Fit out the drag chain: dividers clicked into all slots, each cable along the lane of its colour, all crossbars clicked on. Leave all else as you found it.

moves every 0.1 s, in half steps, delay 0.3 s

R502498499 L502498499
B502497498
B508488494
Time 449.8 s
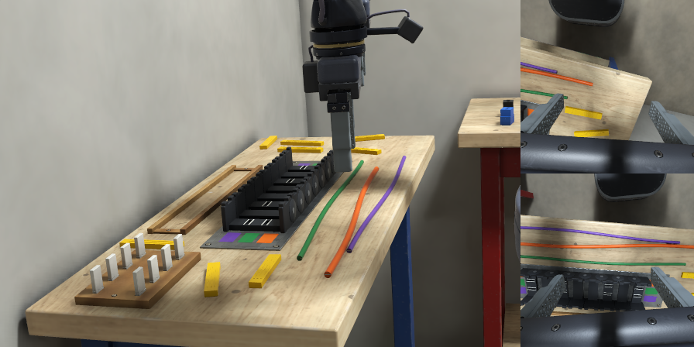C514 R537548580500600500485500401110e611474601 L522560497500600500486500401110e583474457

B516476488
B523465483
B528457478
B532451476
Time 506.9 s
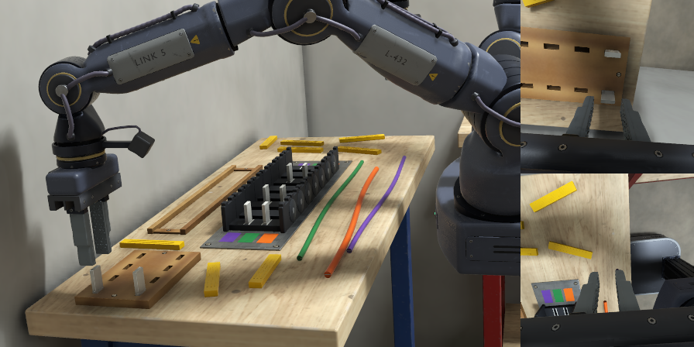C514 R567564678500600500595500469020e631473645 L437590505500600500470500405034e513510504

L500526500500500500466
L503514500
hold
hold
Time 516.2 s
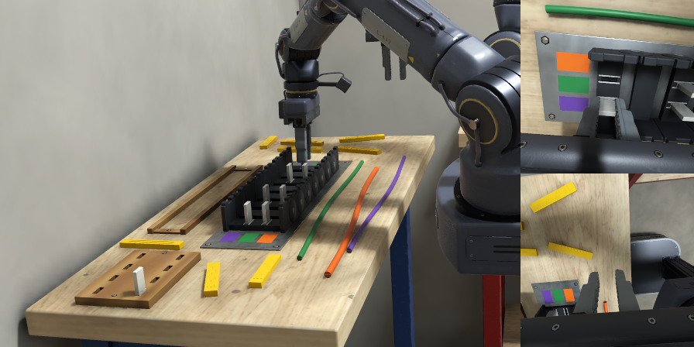C514 R567564678500600500595500469020e631473645 L514598649499600500469500405019e535507580

L502510496
L502498496
L502496496
hold
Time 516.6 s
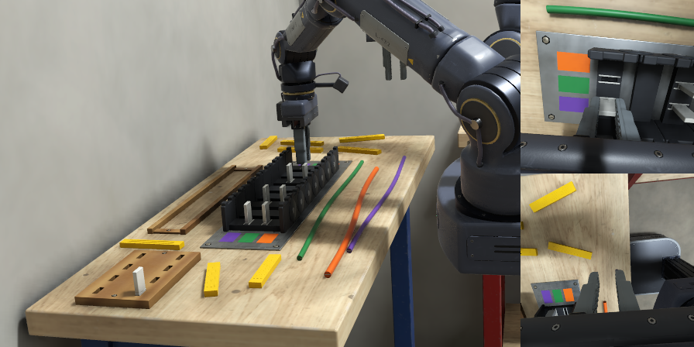C514 R568564678500600500595500469020e631473645 L514598649500600501469501405019e534508580

hold
hold
L502496496498500501515
hold
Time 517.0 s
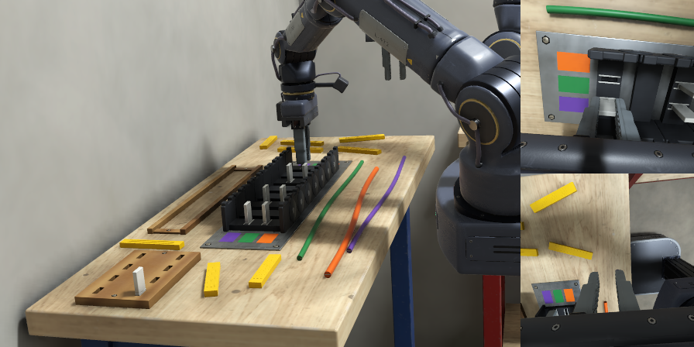C514 R568564678500600500595500468020e631474645 L514598649500600500469500405019e534508579

hold
hold
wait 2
L502494499
L500468497
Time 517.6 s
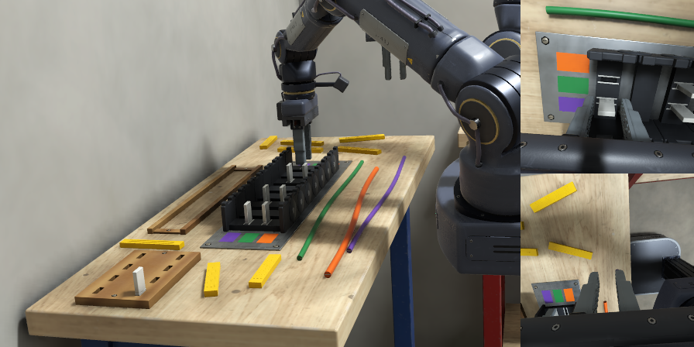C514 R568564678500600500595500469020e631473645 L514598649500600500469500405034e534508580

L496444488
L481442449
L464458407
L452478385
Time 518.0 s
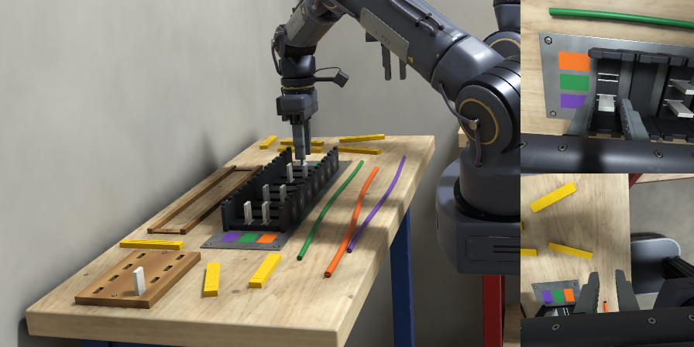C514 R568564678500600500595500469020e631473645 L514593649500600500469500405034e535507579

L451492381
L452498378
L451498377e481474409
L452498378
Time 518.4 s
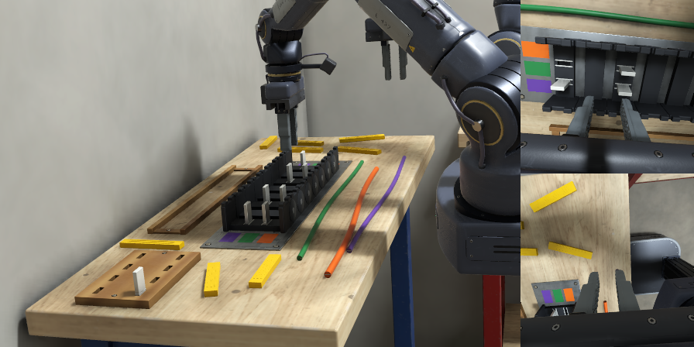C514 R568564678500600500595500469020e631473645 L506586629500600500469500405034e532496564

L451498377
L452500378
L450500379
L449498378
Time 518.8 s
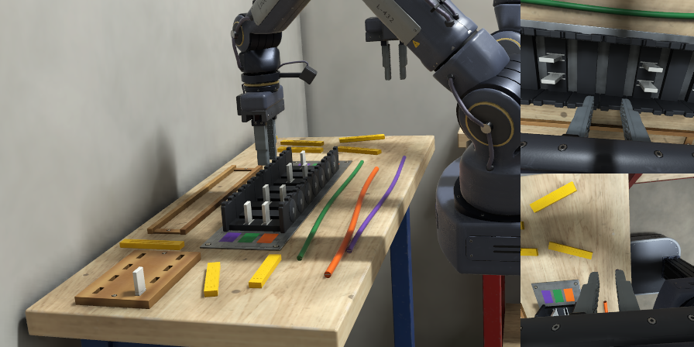C514 R568564678500600500595500469020e631473645 L495586603500600500469500405034e529490545

L451498377
L453498380
L453498383
L450500379500500500500
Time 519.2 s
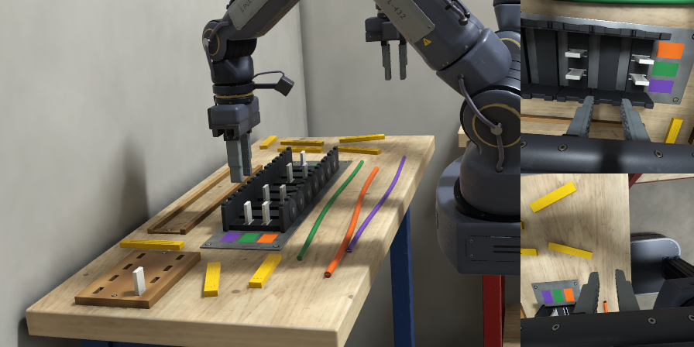C514 R568564678500600500595500469020e631473645 L484586576500600500469500405034e529487528

L450500379
L453498383
L452498378
L452498378
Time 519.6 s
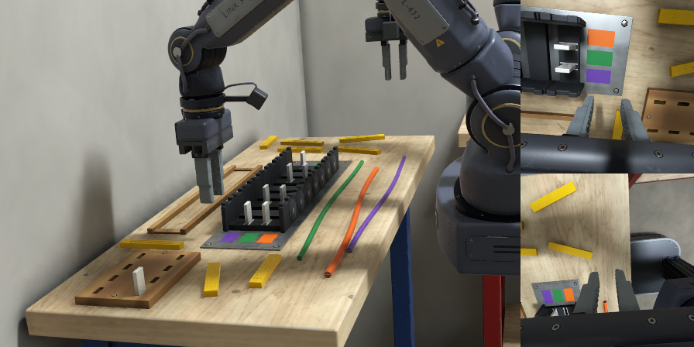C514 R568564678500600500595500469020e631473645 L473586550500600500469500405034e530487515

L450500379
L453502383
L455506386e478536461
L462516408
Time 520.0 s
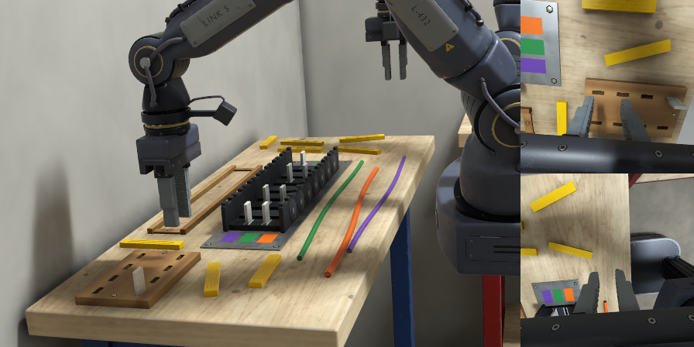C514 R568564678500600500595500469020e631473645 L462586523500600500469500405034e529490506

L475522438
L488516469
L498504491
hold
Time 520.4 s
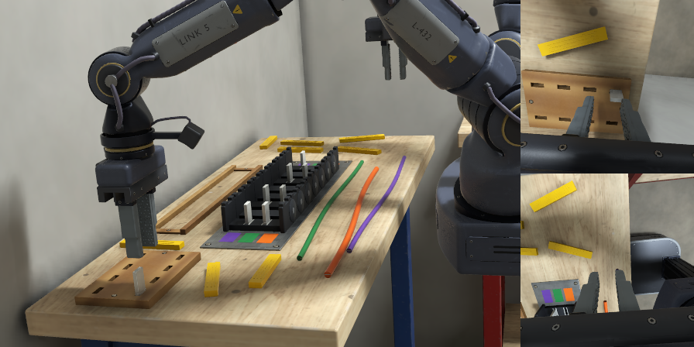C514 R567564678500600500595500469020e631473645 L453588501500600500469500405034e525497498

hold
hold
hold
L501498502
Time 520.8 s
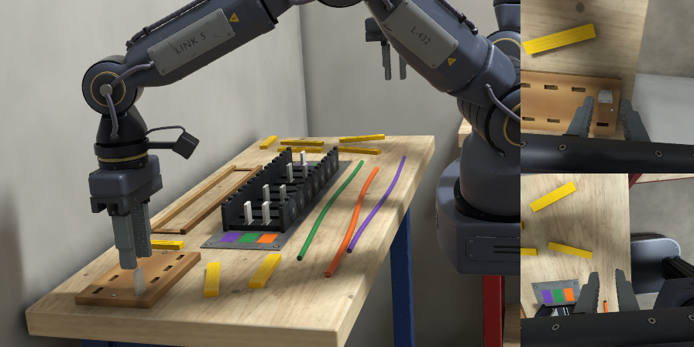C514 R568564678500600500595500469020e631473645 L452590499500600500469500405034e523499497

hold
L502498503
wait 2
L502498499
L500508500
L501528502
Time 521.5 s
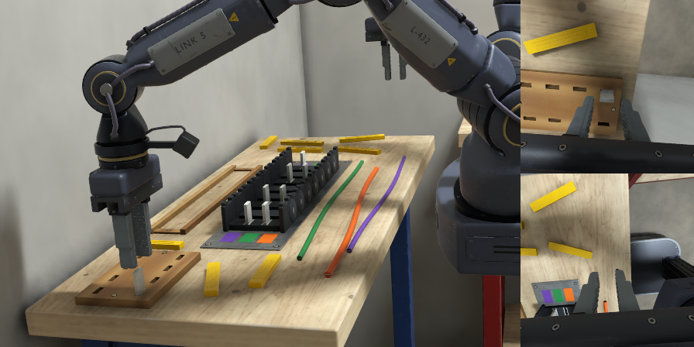C514 R567564678500600500595500469020e631473645 L452590499500600500469500405034e523499498

L501538502
L503534500
L503522500500500500466
hold
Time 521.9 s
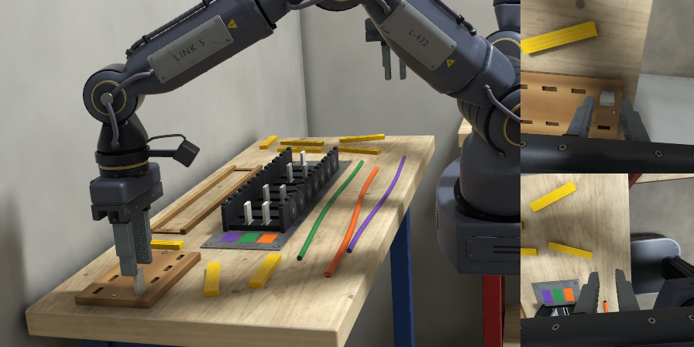C514 R568564678500600500595500469020e631473645 L452594500500600500469500405034e522500498

hold
hold
hold
hold
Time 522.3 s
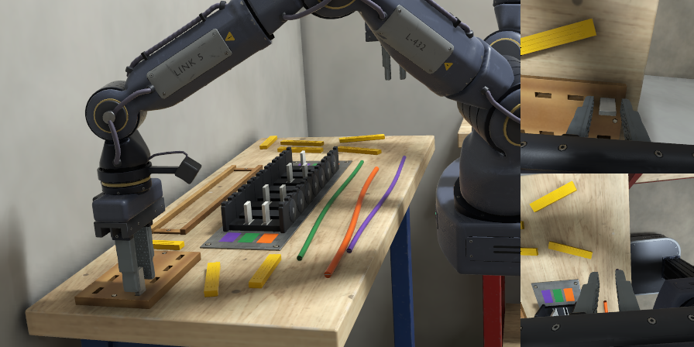C514 R567564678500600500595500469020e631473645 L452598500500600500469500405030e521502497

L502480499
L502450499
L509426515
L523422546
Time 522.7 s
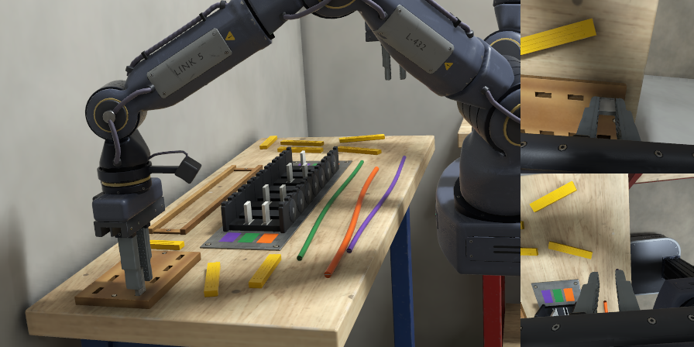C514 R567564678500600500595500469020e631473645 L452598500500600500469500405019e521502497

L539440576
L550468598500500503500
L554490610
L557498617
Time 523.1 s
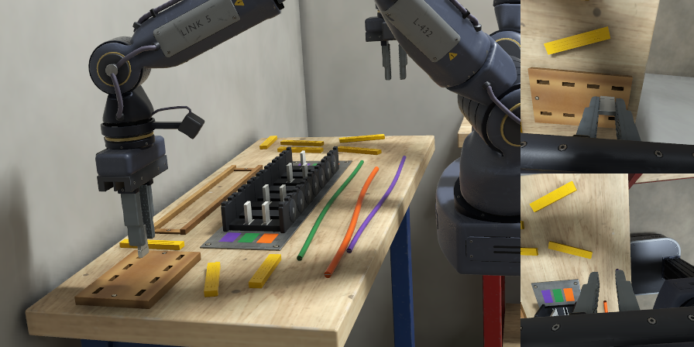C514 R568564678500600500595500469020e631473645 L455583506500600500469500405019e526495499

L557498613500500503500
L558498615
L555498611500500503500
L555500611501500504500e504492532
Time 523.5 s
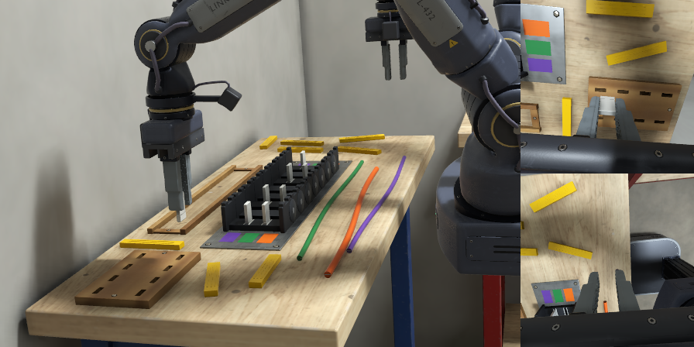C514 R567564678501600500595500469020e631473645 L466581531498600499469499405019e533487506

L555500611
L555498611501500502500
L556498616501500504500
L557498613
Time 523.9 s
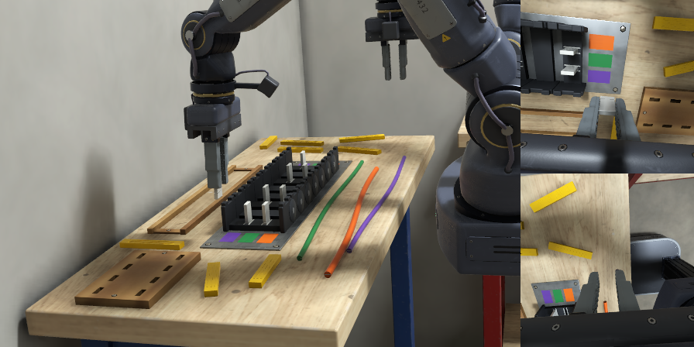C514 R568564678501600500595500469020e631473645 L478581556495600499469497405019e535483514

L557498613500500503500
L554500610500500503500
L557500613501500504500
L555498611
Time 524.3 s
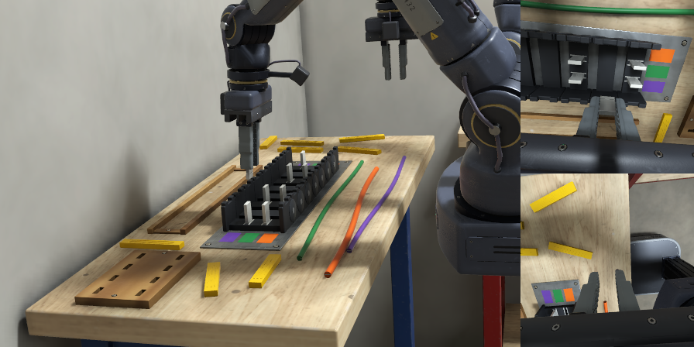C514 R568564678500600500595500469020e631474645 L490581581492600499470497405019e535483525

L557498613502502503500
L557498613
L554498610500500503500
L555500611500500503500e511530587
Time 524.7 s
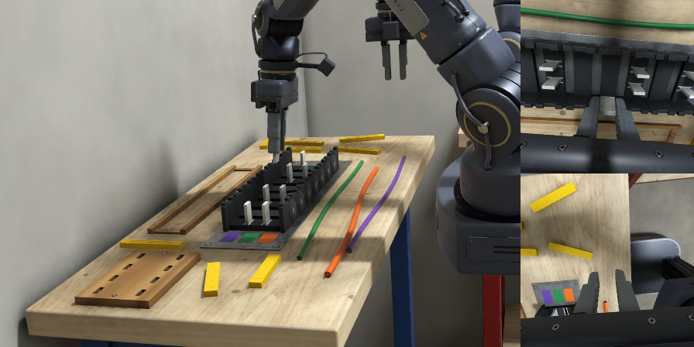C514 R568564678500600500595500469020e631474645 L502581606490599499470496405019e535484542

L555506611501500504500e514536587
L552516607
L543532585
L523550543
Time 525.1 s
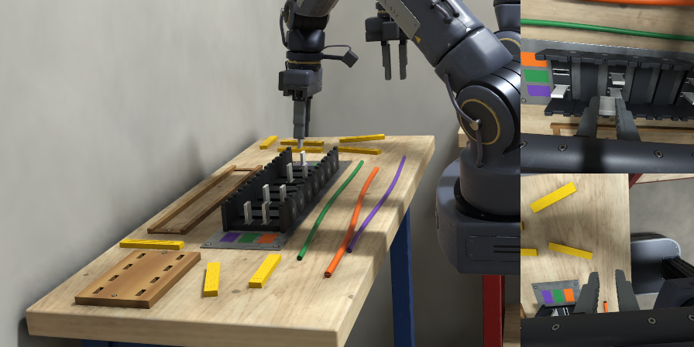C514 R568564678500600500595500469020e631473645 L514581631488599498469494405019e538489561

L506544511
L502522499
hold
hold
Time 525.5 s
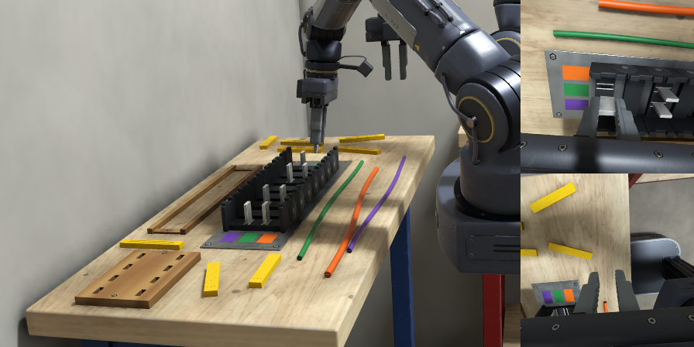C514 R568564678500600500595500468020e631473645 L522589647487599498469494405019e541498577

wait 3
L501498494
hold
L499498496
hold
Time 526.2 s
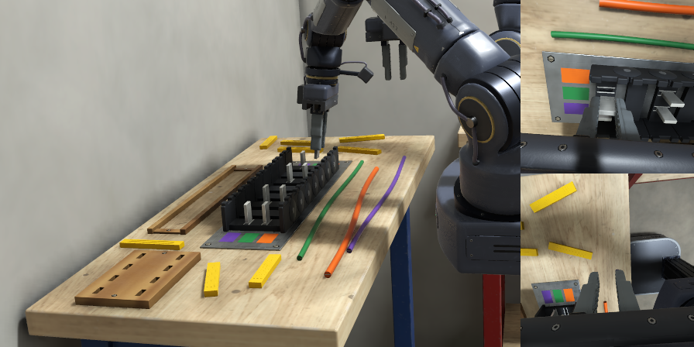C514 R568564678500600500595500469020e631473645 L522591647487599499469495405019e541499577

hold
L503510498
L503522498
L502524499
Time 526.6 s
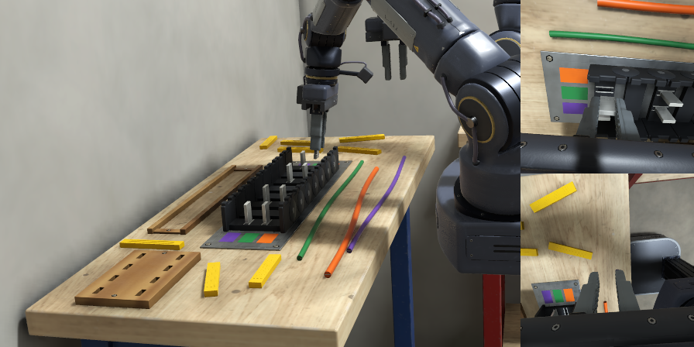C514 R568564678500600500595500469020e631473645 L521591646487599499469495405019e541499577

L502516499
L504512499
L507506500502500499500
L504506499502500486500
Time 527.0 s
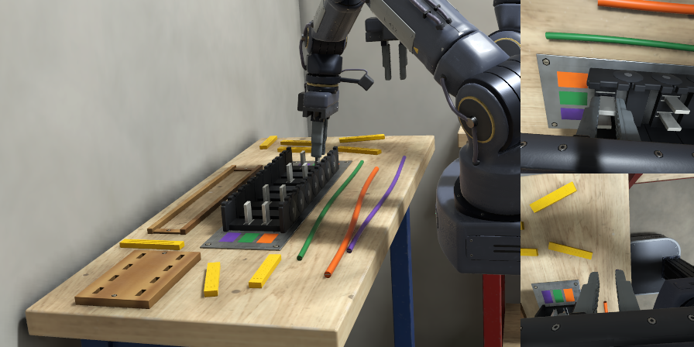C514 R568564678500600500595500469020e631473645 L522595646487599499469495405019e541500578

L499510498502500473500
L498522497503500478500
L499528496
L502522496
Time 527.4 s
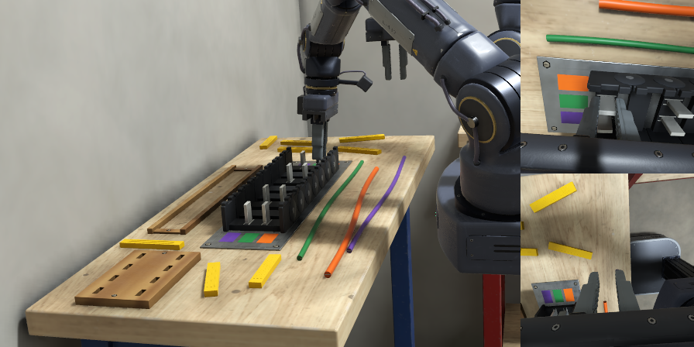C514 R568564678500600500595500469020e631473645 L522596647493600499469497405019e539502578

L502520496
L501508494
L501496494
L501494494
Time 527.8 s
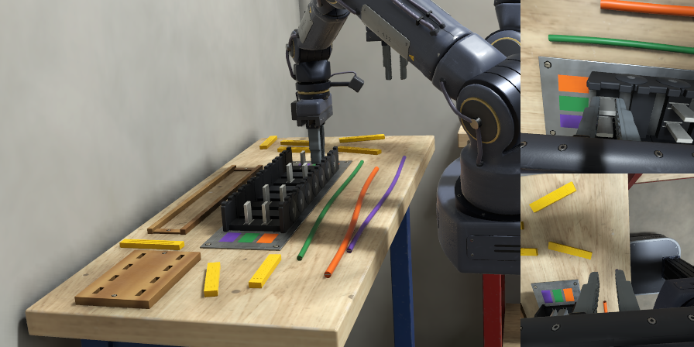C514 R568564678500600500595500469020e631473645 L522598647500600500469500405019e535505577

hold
hold
hold
L502494496498500501515
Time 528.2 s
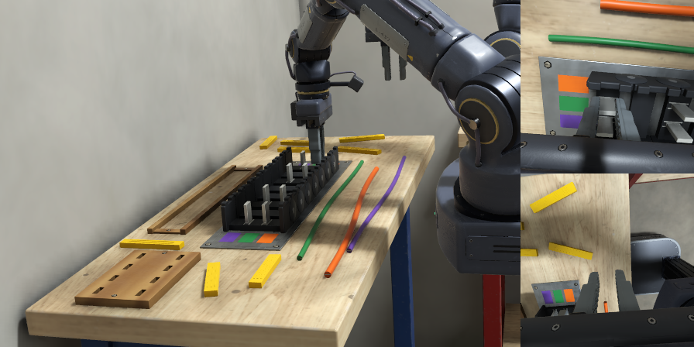C514 R567564678500600500595500468020e631473645 L522598647500600500469501405019e535504577

hold
hold
hold
hold
hold
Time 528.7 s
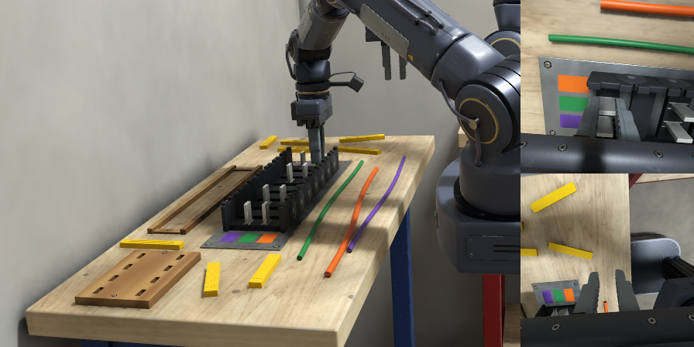C514 R568564678500600500595500469020e631473645 L522598647500600500469500405019e535504577

R500500497 L500494497
R497504492 L500470497
R492508486 L499448488500504500500
R488514481 L497446450500516500500
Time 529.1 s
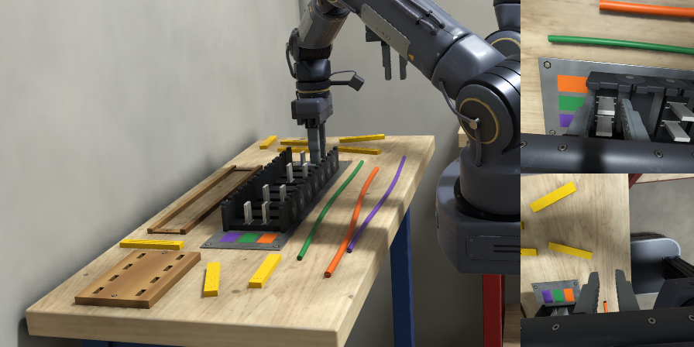C514 R568564678500600500595500469020e631473645 L522597646500600500469500405034e535504577

R485518477 L491458406500526500500
R478524469500498500500 L487474381500536500500e478448396
R473528465 L487490374500544500486
R472532464 L485498373500548500500
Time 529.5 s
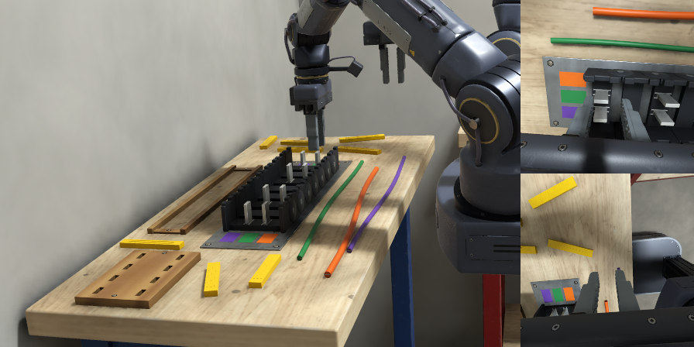C514 R566566676500600500595500468020e629473646 L521589642500600500464500407034e535499572

R472532464 L488500376499550498500
R474532462500498503500 L488500373499554498500
R472530464 L486498374500556500500
R472532464500498500500 L486498374500558500500
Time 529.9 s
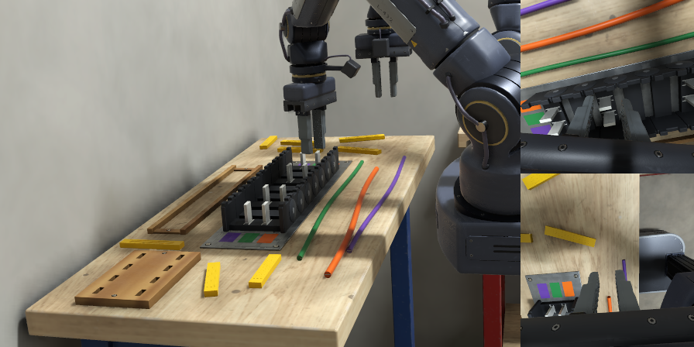C514 R560572670501600500595499469020e624473649 L518586616499600500438500422034e532488549

R471532462 L486500374498558501500
R472532464 L486500377497556500500
R472532464 L488498376499556498500
R473530465501498502500 L487498374500552500500
